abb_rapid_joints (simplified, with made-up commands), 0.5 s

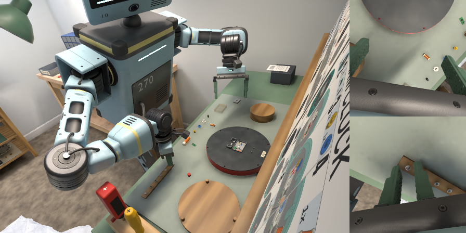R joints 84 52 -99 137 -119 83 -137, 280 -196 43, -1 0 -100, 70 -71 0, 19. L joints 85 47 -67 126 80 -84 13, 399 130 186, 12 -32 -94, -88 -47 5, 110. Torso joints 476. Base. Camera 722 -583 651, -56 60 -57, 80 58 -18
T_ROB_R: MoveAbsJ [84.4,52.2,-98.8,137.2,-118.7,82.9,-136.9], v10, fine, tool0;
T_ROB_R: g_MoveTo 19.4;
T_ROB_L: MoveAbsJ [84.8,47.4,-67.3,126.2,79.7,-83.5,13.1], v10, fine, tool0;
T_ROB_L: g_MoveTo 109.5;
Set_torso [475.8];
Set_base [0.0,0.0,0.0];

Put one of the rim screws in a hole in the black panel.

T_ROB_R: MoveAbsJ [82.8,51.5,-99.8,135.4,-120.8,81.6,-137.3], v40, fine, tool0;
